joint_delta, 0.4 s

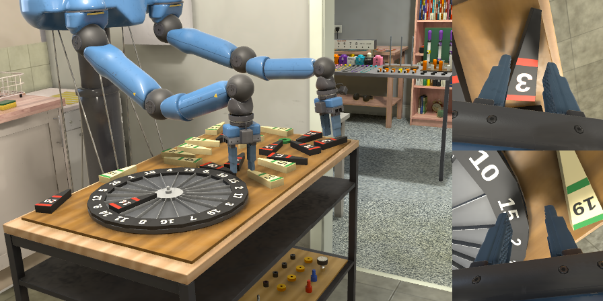R joints 8 54 57 -1 -111 31, 698 -303 71, -1 -2 -100, 62 78 -2, 42. L joints -3 67 27 0 -86 -115, 776 182 54, 14 -1 -99, 87 -47 12, 42. Torso joints 620. Base. Camera 1450 -1588 569, -51 81 -29, 85 52 -5

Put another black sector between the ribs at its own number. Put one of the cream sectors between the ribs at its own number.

R447545387509571402500 L500500501500499500500 B500500500
